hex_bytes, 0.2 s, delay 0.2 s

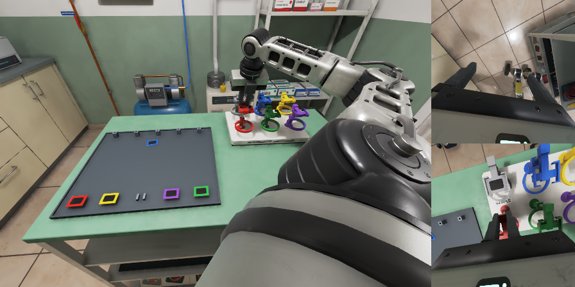R 103 287 578, -2 95 30, 100 0 7, 15. L -517 215 -160, 0 100 0, 57 0 82, 110. Base. Head -55 40. Camera 1284, 0 64 77, 100 0 0

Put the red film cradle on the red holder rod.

7E6800853800800800FF6800800800800800800000800800800800800
